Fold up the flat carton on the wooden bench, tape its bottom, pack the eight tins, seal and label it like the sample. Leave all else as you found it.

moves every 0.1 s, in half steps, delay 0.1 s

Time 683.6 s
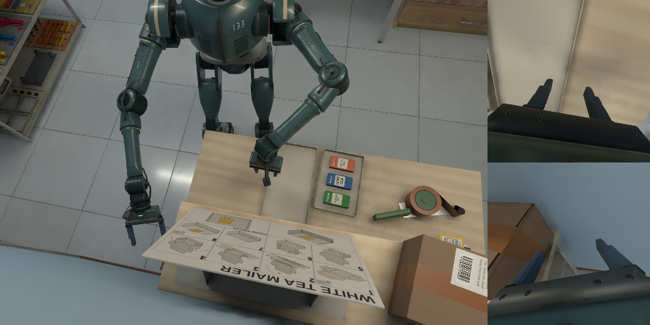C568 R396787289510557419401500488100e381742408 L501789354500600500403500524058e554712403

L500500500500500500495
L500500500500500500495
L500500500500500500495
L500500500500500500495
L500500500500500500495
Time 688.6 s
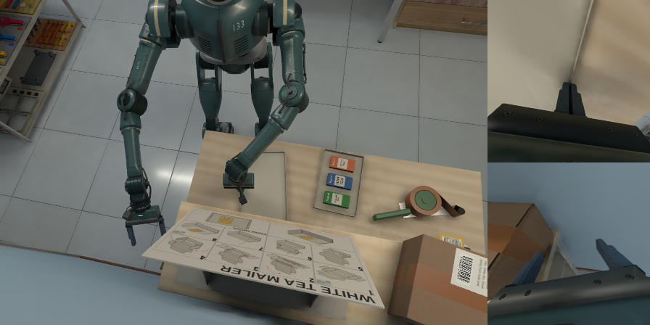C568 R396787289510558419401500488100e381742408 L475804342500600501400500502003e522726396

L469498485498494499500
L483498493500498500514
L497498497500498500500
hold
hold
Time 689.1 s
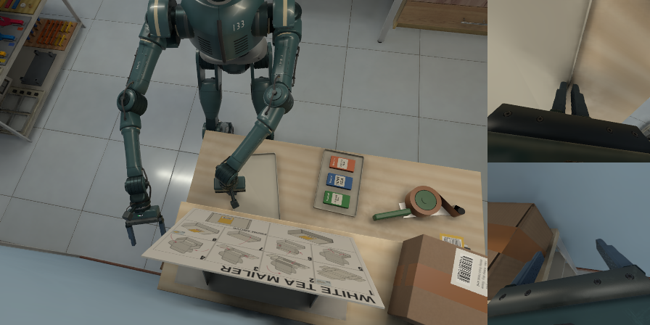C568 R396787289510557419401500488100e381742408 L468804339500600500400500497015e512728397

hold
hold
L500472500
L500442500
L502426501
L501434504
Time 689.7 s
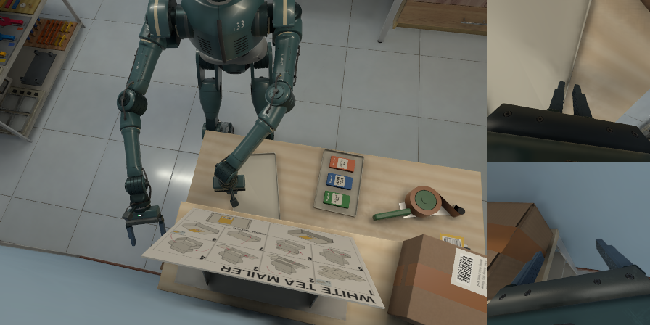C568 R396787289510557419401500488100e381742408 L468798339500600500400500497016e514724396

L499458502
hold
L500498500
hold
R499496504 L501498502500500500540
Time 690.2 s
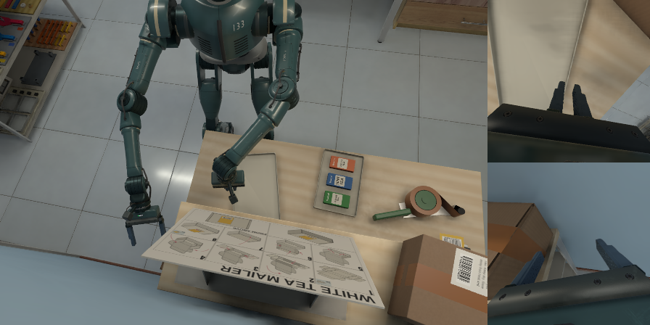C568 R396787289510558419401500488100e381742408 L468789339500600500400500497016e516719396

R490484522 L511488522500500500540
R480472542 L521474543500500500540e561460498
R476464556e411486544 L529464554500500500540
R480462557 L527464558502500501535
R479462554500500500500 L526466555
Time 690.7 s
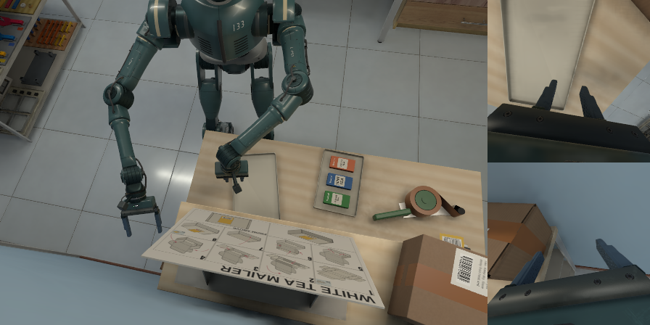C568 R392781298510557419401500488100e368741414 L472783348500600499400500497049e526712396

R479464554 L526466555
R477462554 L526464555501500498500
R480464550500500500500 L525466551
R487478532 L516478532
hold
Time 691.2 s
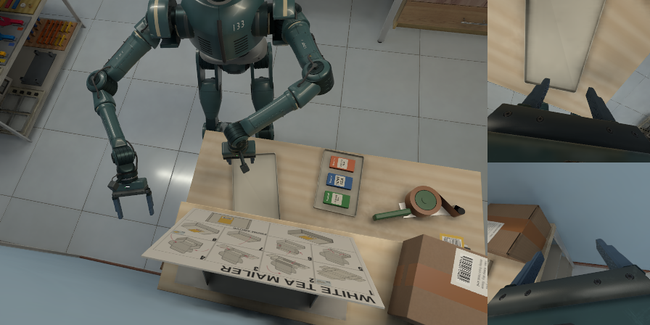C568 R387772312510557419401500488100e353737425 L479774361500600499400500497070e541704399

R500502500 L500502500
hold
L499500502
hold
hold
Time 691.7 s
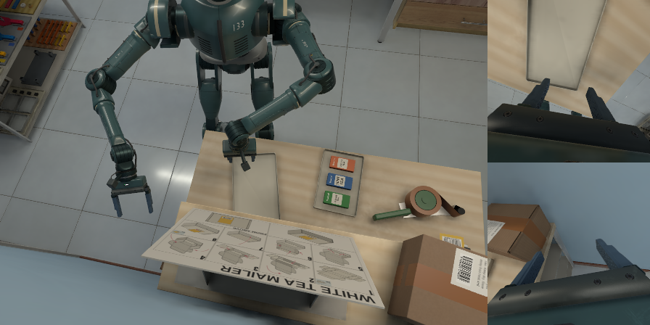C568 R387772312510557419401500488100e352737426 L479774362500600500400500497070e542703400

hold
hold
hold
hold
hold
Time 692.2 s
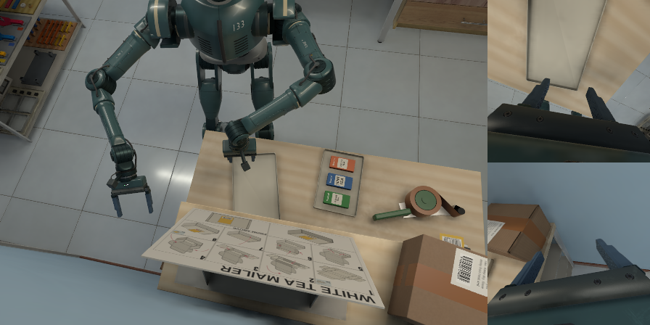C568 R387772312510557419401500488100e352737426 L479774362500600500400500497070e542703400

hold
hold
hold
hold
hold
